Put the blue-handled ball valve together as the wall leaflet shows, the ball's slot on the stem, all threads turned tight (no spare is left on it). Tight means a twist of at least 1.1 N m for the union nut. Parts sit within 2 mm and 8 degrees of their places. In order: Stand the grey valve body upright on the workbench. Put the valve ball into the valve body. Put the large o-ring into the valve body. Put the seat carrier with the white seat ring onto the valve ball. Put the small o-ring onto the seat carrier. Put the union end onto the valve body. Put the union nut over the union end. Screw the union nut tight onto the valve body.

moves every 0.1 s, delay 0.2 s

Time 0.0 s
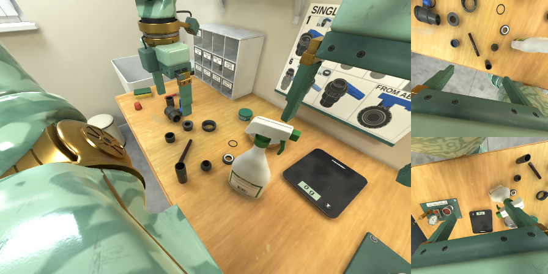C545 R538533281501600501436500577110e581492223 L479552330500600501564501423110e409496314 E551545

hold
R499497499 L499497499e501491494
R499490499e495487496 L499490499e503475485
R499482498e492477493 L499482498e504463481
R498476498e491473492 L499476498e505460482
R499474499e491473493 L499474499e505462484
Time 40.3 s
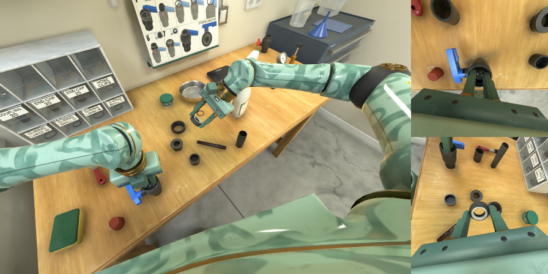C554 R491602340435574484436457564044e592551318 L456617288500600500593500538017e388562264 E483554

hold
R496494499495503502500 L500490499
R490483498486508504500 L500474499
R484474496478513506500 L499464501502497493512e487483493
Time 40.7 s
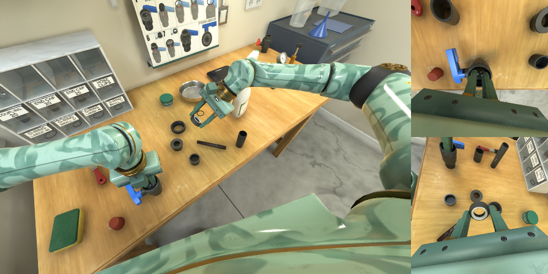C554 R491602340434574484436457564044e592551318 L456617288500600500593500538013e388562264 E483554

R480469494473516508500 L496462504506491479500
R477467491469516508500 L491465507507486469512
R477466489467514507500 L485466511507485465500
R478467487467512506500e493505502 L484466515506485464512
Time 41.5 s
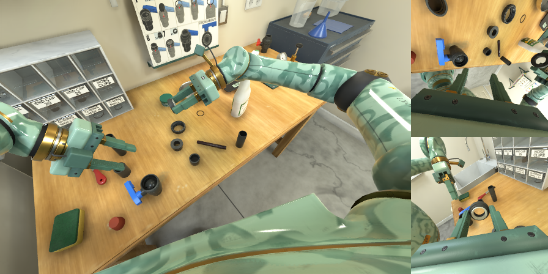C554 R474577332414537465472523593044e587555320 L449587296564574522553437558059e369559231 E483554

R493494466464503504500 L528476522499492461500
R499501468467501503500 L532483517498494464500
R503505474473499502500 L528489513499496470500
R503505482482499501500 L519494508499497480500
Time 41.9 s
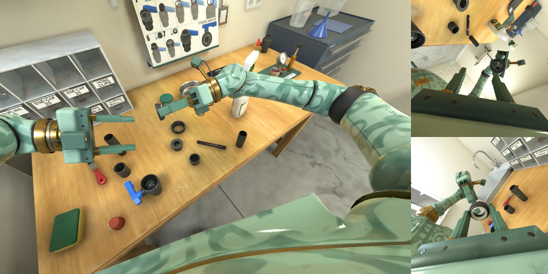C554 R470572318410512458476567570044e587563317 L458575305590530532504421562059e371568226 E483554

R501502492492499501500 L508498503499498491500
hold
hold
hold
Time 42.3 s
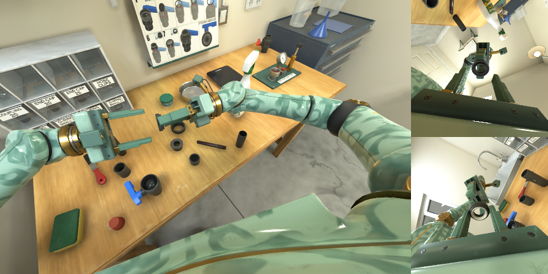C554 R470573312411500455474580553044e588570313 L465573308593508535484424563059e378580227 E483554

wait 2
L505501504
L510502507501499499500
L512502507
L511501504
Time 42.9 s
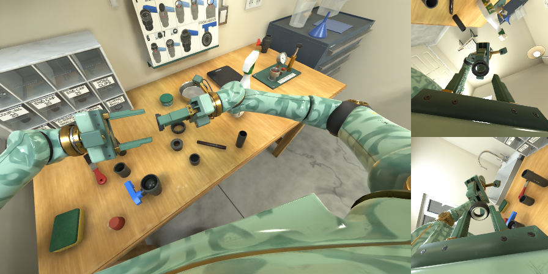C554 R470573312411501455474580554044e588571313 L465573309593508535484424563059e379581228 E483554

L508500502
L505500501
hold
hold
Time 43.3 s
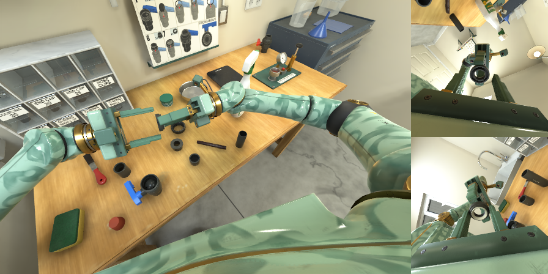C554 R470573312411501455474580554044e588571313 L470574311593507535482423562059e381583231 E483554

L500499500500500500482
hold
hold
hold
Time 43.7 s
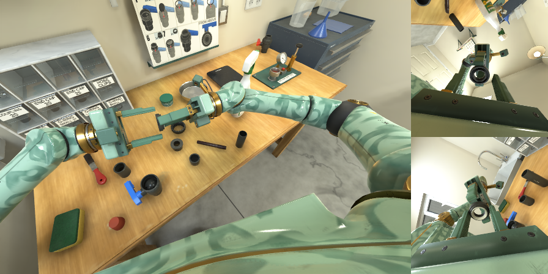C554 R470573312411501455474580554044e588571313 L470574312593507536482423562044e381583232 E483554

hold
L500500499500500500497
hold
hold
R501500499500500500514
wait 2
R500499500
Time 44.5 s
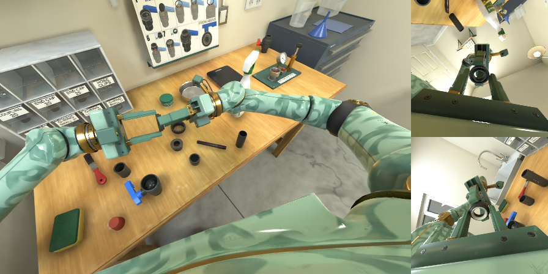C554 R470573312411501455474580553057e588571313 L470574312593507536482423562044e381583232 E483554

R507499503 L495499498
R519499509 L486498495
R522506524503503492486 L481502489500500509500
R514518543507507479500 L479511483501502524500
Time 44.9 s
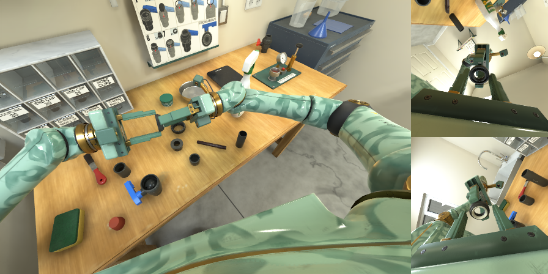C554 R473573313411501455474580553058e591570312 L469574311593507536482423562044e380582230 E483554

R506527557510510471480 L480519480501504535500
R502532563511512468500 L484525477499506538500
R504535563511513467485 L490528475498508538500e492474512
R510537561512513467500 L494530476498509537500
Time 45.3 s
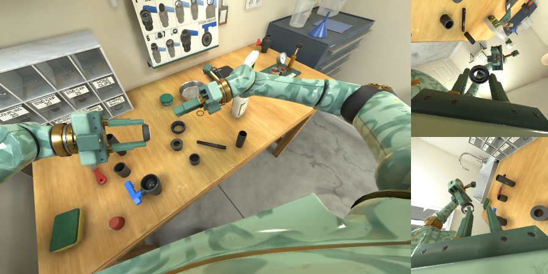C554 R478580330411527465500579562029e592559317 L461578305588535533508421561044e372569228 E483554

R517540559513514467486e471464514 L498531478497510537500
R523543555513515468500e469469512 L500531481496512536500
R526547551513515468500 L500531484495513536500
R528551546513515468500 L499532486493514536500
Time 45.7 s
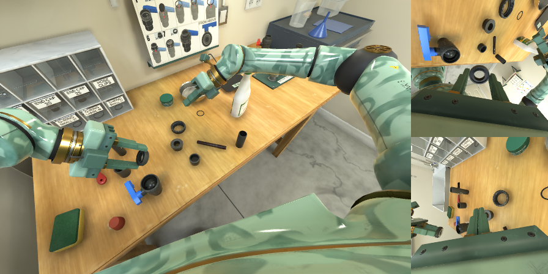C554 R482597356430571489546556569000e580543324 L458591295559578522555441559044e371561236 E483554

R523548536513514471500 L498528489492513532500
R514542525512512477500 L498523493492511526500
R506530514509508484500 L498515496494508517500
R502514504
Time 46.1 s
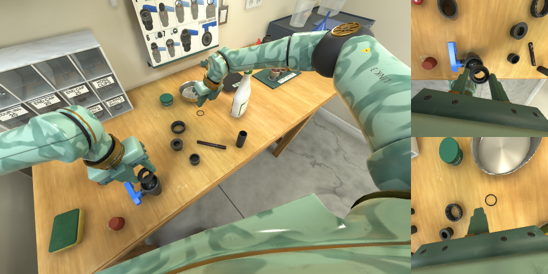C554 R494619377473594518579511560000e559538327 L457606288511599504587489547044e385554263 E483554

R499503499 L501500498499501502500
hold
hold
L500500500
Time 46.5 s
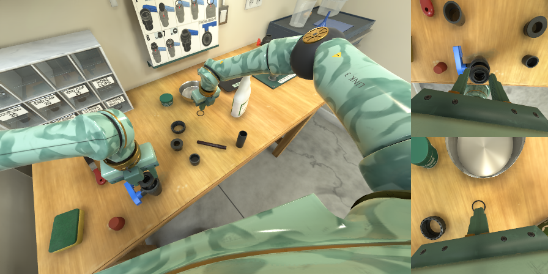C554 R495624380483595525583500556000e555539327 L456609288500600500590500543044e388552266 E483554

R500500499
hold
hold
R498507500 L500506500505500502500
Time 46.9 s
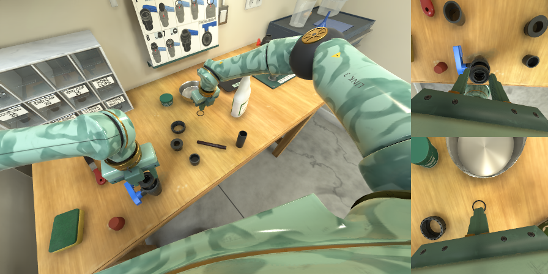C554 R495625380483595525583500556000e555539327 L456609288500600500590501543044e388552266 E483554

R496514501 L500512501509500504500e503512499
R496515502 L500511501507500503500
R498512502 L501508499
R499508501 L501505498500500500500
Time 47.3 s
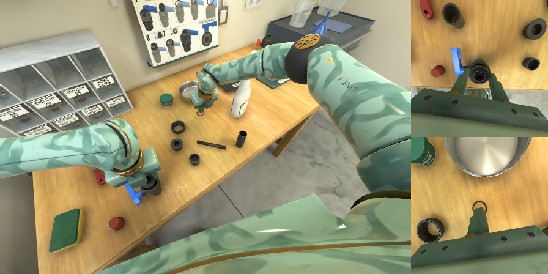C554 R494629380483595525583500556000e553541327 L456612288496600507590500543044e388555266 E483554

R499504501500500500500 L501502499498500499500
R499502500 L500501499494500497500
L500501499492500496500
R500499500 L500501499494500497500
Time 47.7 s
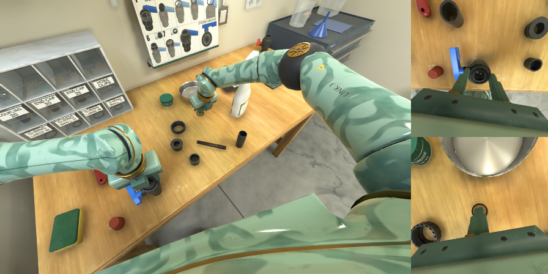C554 R493632381483595525583500556000e551545327 L456614288498600504590500543044e388557266 E483554

hold
hold
L500499500
hold
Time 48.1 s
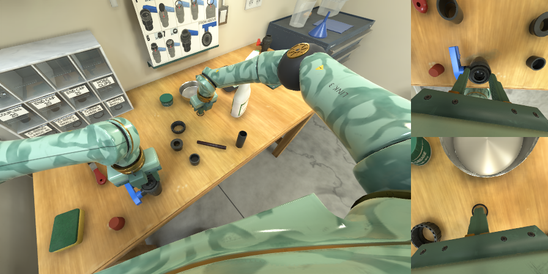C554 R493632381483595525583500556000e551545327 L456615288500600499590500543044e388558265 E483554

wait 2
R500500500
R500501500
R502502496498500499500
R505502491495500496500
R509503487491500494500
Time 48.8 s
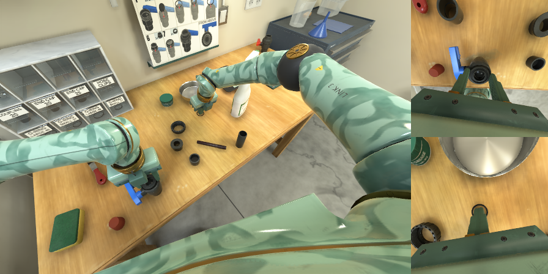C554 R494633381483596524583500556000e551545327 L456615288500600499590500543044e388558265 E483554

R511503483489500493500
R513503481488500492500
R514503480488500492500
R512503482490500493500
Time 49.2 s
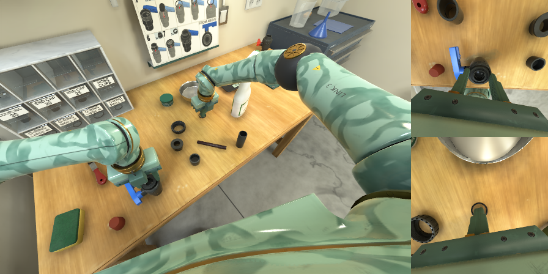C554 R498633375493599509583500556000e549545326 L456615288500600499590500543044e388558265 E483554

R510502486
R507502490
R504502494499500500500
R502502497499500499510
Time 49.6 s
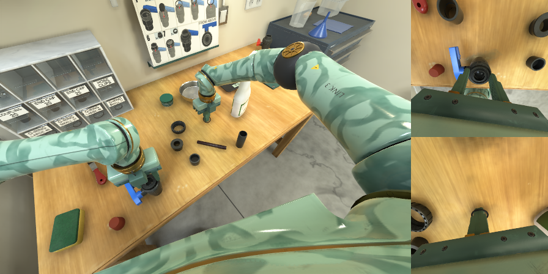C554 R501634370499600501582500557000e549544326 L456615288500600499590500543044e388558265 E483554

R501502498499500499508
R502501499
hold
R502502500
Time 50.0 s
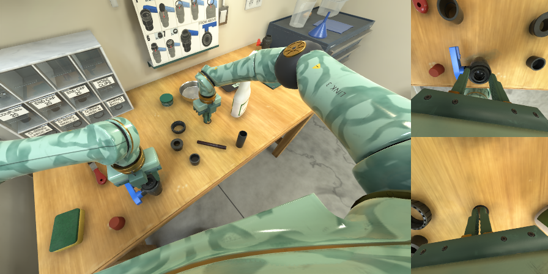C554 R502634369500600500582500557006e549544327 L456615288500600499590500543044e388558265 E483554

hold
hold
R501501500
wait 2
L501500500500500500512
hold
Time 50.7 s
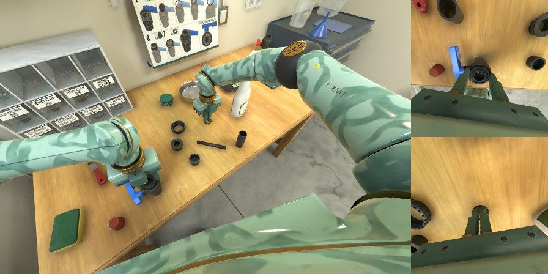C554 R502634369500600500582500557005e549544327 L456615288500600499590500543044e388558265 E483554

hold
L500499499
R502492500 L500490499
R502476500 L500474499
R496462492 L496459505503501493500
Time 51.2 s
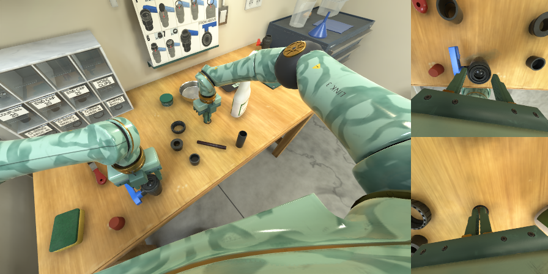C554 R502633369500600500582500557005e550543327 L456614288500600499590500543056e388556266 E483554

R487458476 L488450514507502481500e468491465
R479462462 L479452524509503471500
R474469454 L470461536510504468500
R472477451 L466471547511504469500
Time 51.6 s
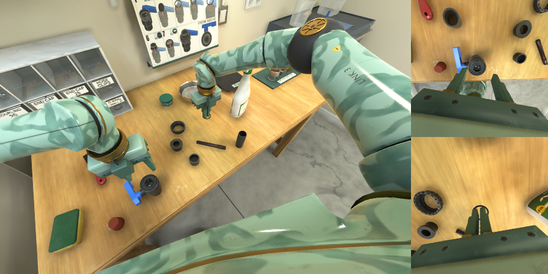C554 R499620364500600500582500557005e552533327 L454599291513599504590486541056e380551259 E483554

R472482449 L467477555512503469500
R472485447 L471483553512502472500
R470487447 L478488545511501477500
R470489446 L487493531508500484500
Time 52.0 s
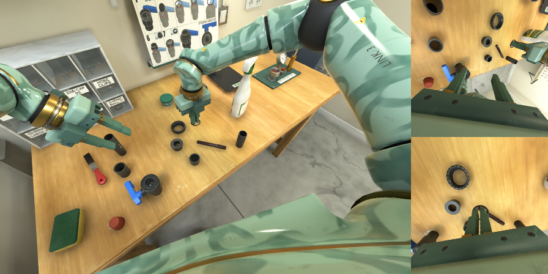C554 R487608341500600501583500556005e549521325 L439584313561577517572437529056e373559241 E483554

R470491446499500500500 L495498515
R470494446 L499500503501499498500
R470497446
R471500446
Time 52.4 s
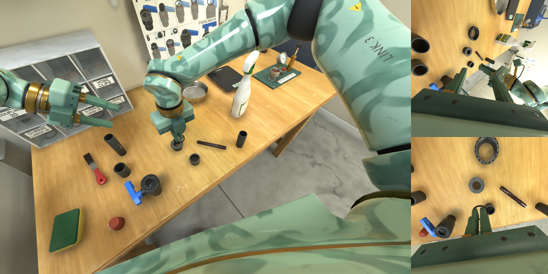C554 R475605321500600501583500556005e540518323 L435581323574563523559422522056e375562243 E483554

R471505447 L500500500
R475512455
R481518467
R489516480
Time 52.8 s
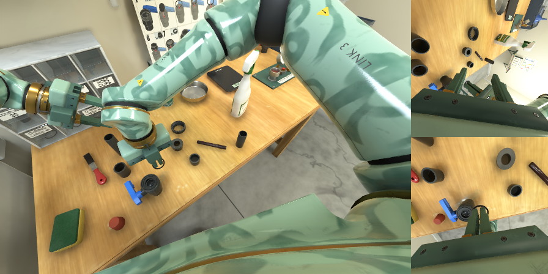C554 R460606295500600500583500556005e520520315 L435581323574563523559422522056e375563243 E483554

R496508492
hold
R501499500500500500500
hold
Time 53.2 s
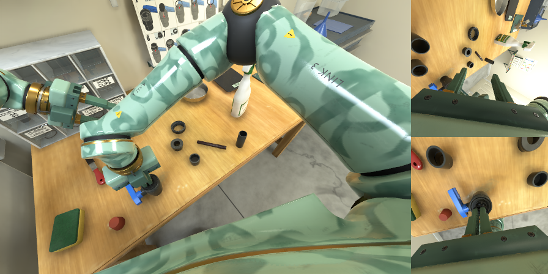C554 R456611288500600500583500556005e515523313 L435581323574563523559422522056e375563243 E483554

hold
hold
R499502503
R499504506
R499506505
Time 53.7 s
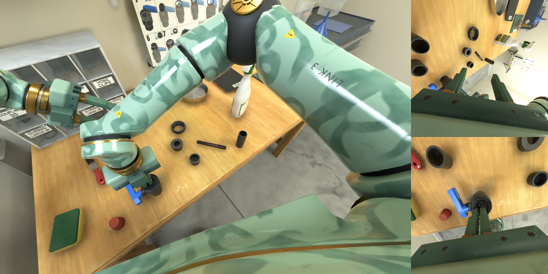C554 R456611288500600500583500556005e515523313 L435581323574563523559422522056e375563243 E483554

R500506502
hold
R500502499
R500501499500500500495
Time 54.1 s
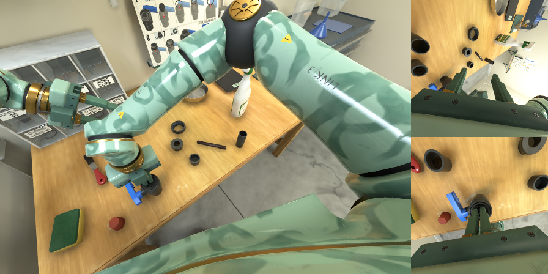C554 R456613290500600500583500556005e515525314 L435581323574563523559422522056e375563243 E483554

hold
hold
hold
hold
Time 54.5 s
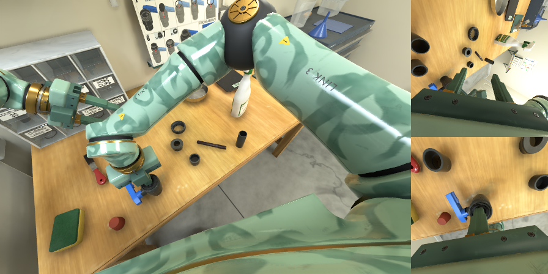C554 R456614289500600500583500556000e515525314 L435581323574563523559422522056e375563243 E483554

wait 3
R502499499
R503499499
hold
R502500500
hold
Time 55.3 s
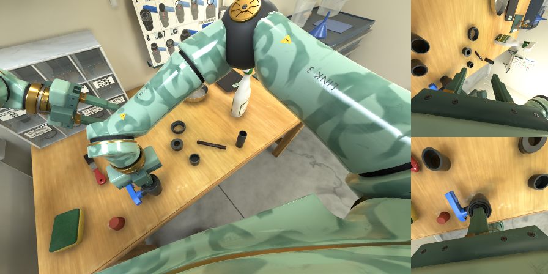C554 R456614289500600500583500556000e515525314 L435581323574563523559422522056e375563243 E483554

R502499499
hold
hold
R500500500
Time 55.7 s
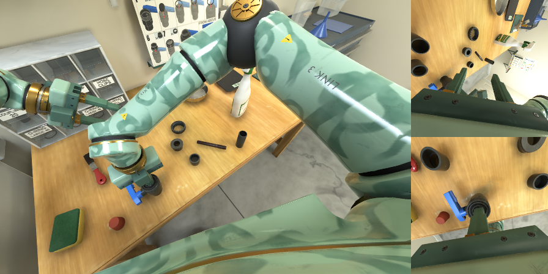C554 R457614289500600500583500556000e516525314 L435581323574563523559422522056e375563243 E483554

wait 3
R500483500
R502467504500500500526
R509469524500501500500
R515481546500501500540
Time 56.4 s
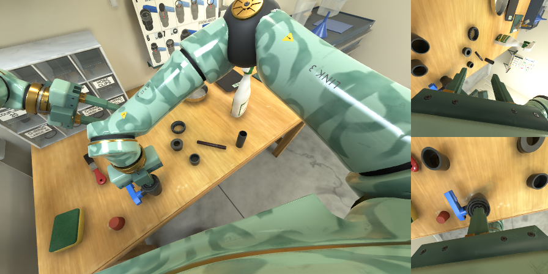C554 R457611289500600500583500556000e516523314 L435581323574563523559422522056e375563243 E483554

R519497559499501500526
R520511563500501500516
R519523560
R518530554
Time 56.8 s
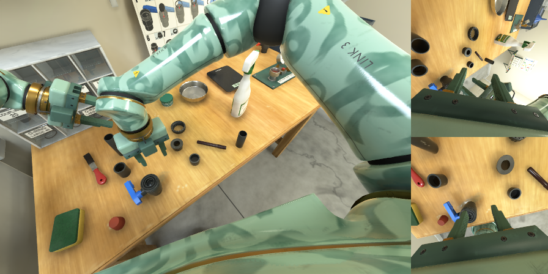C554 R462602307500600499583501555052e528518319 L435581323574563523559422522056e375563243 E483554

R514533541500501500500
R509531526
R504519512
hold
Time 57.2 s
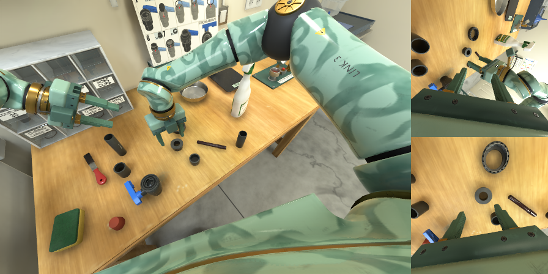C554 R470614329500600499584501554066e535528323 L435581323574563523559422522056e375563243 E483554

R500500500
hold
hold
hold
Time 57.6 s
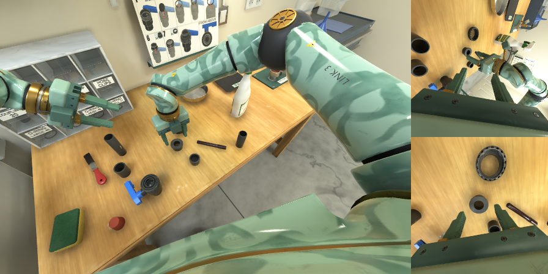C554 R471619333500600499584500554066e535531324 L435581323574563523559422522056e375563243 E483554

R499509499501500500500
R498518500
R498520500
R500516500
R501512499
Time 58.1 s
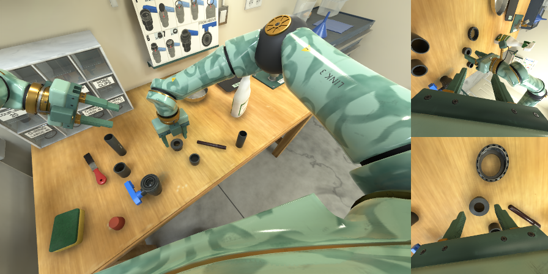C554 R471625333500600500584500554066e533535323 L435581323574563523559422522056e375563243 E483554

R500506500
R500503500
hold
hold
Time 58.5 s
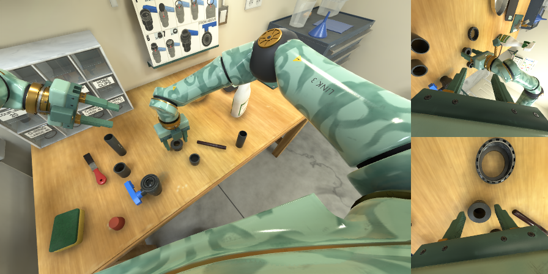C554 R471629333500600500584500554066e532538323 L435581323574563523559422522056e375563243 E483554

R500499499500500500481
hold
hold
hold
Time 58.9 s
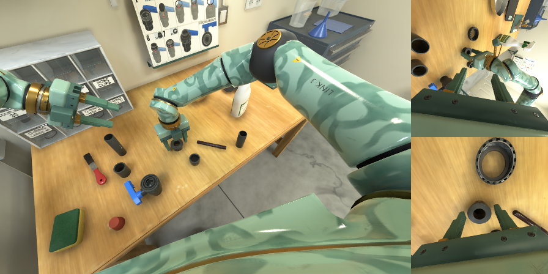C554 R471629333500600500584500554049e532538323 L435581323574563523559422522056e375563243 E483554

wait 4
R501482500 L506493504497498497500
R500466500500500502500e510475502 L513486509495495494500
R499461499497499513500e531478507 L519482510493493492500
R499463497493497524500 L521481508492493491500
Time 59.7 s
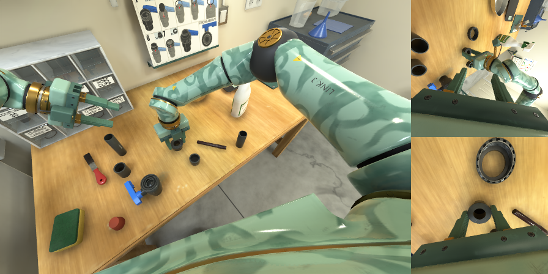C554 R471626333500600500584500554049e533536323 L436580324575562523557421524056e375562244 E483554

R501463497491496530500 L524480506492493491500
R503463497491496531500 L524481504491493491500
R505462497492497531500 L524480502491494490500
R508462497492497532500 L524481499491494490500
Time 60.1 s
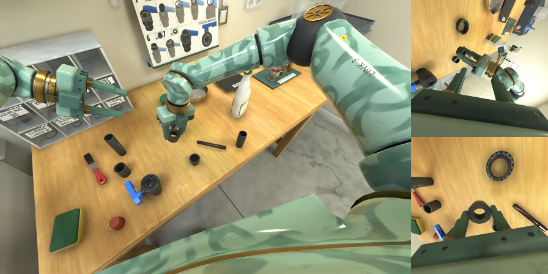C554 R470610332471595491577529556049e553531327 L444573328580554525543419539056e377561249 E483554

R511462497493497532500 L525483496491494490500
R513463497493498532500 L526484495491494490500
R513463498493498532500 L526486494491495490500
R515462499494498532500 L526487493491495490500
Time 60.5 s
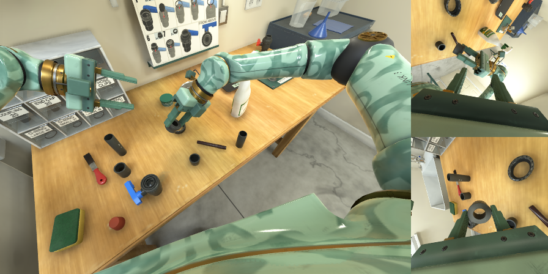C554 R474594330432571479552566555049e579542324 L455565328585546526527420554056e378561252 E483554

R517462498494499532500 L527489492491495490500
R519463498494499533500 L528491492491495490500
R520463499494500533500 L528495494490496490500
R520464500494500532500 L527497496490497490500
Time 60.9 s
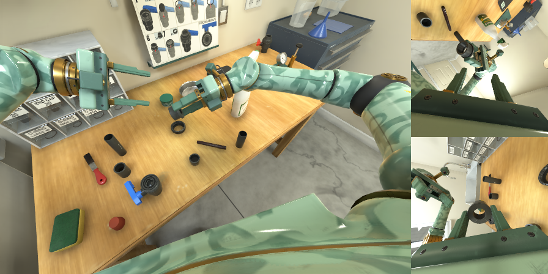C554 R480578329409531472515586548049e596557315 L467559326589536527510425566056e380561253 E483554

R518469500495500527500 L523499499492497491500
R515477500496501522500 L518501501494498494500
R509487500497501513500 L510501501497499497500
hold
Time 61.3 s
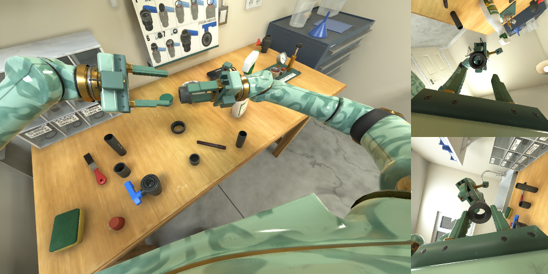C554 R488563329405487470475588542049e600571305 L478558324592527528496435576056e383564256 E483554

R500499500
hold
hold
hold
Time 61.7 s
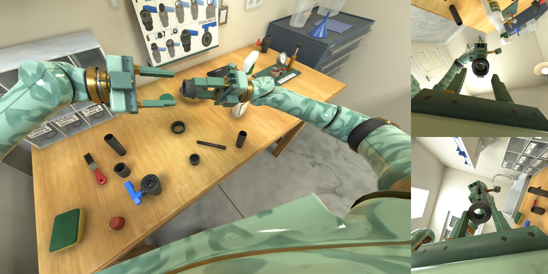C554 R490560329407476472466585540049e601575303 L481558325593525528494437578056e384565258 E483554

L506501503
L513503506500499500500e509504510
Re501497502 L516504507e511504511
L514504505e509503509
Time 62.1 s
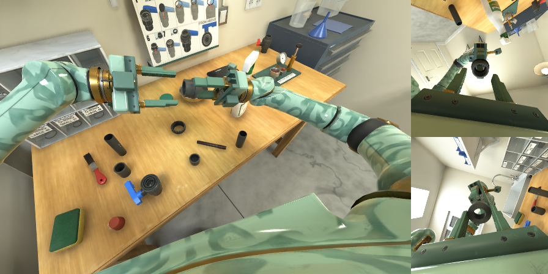C554 R490560329407476472466585539049e601575303 L483558326593525528493437578056e385565258 E483554

L510502502e507501506
L506501501
hold
hold
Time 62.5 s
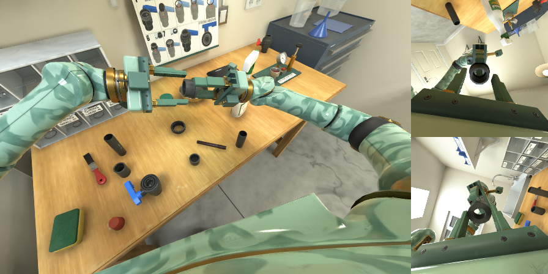C554 R490560329407476472466585539049e601574303 L488560328592525529493437578056e389566262 E483554

L500500499500500500482
hold
hold
hold
